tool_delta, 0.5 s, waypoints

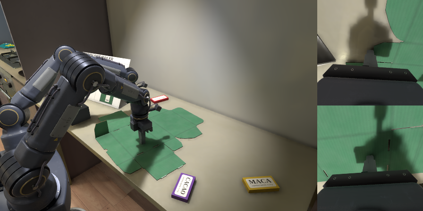R -87 584 776, 1 100 0, 58 0 -81, 0. L -154 587 1041, 0 100 1, 59 1 -80, 0. Base. Camera 599, -1 46 89, 100 2 0

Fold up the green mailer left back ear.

R497501510500499500501 L501514464499500500501 B500500500
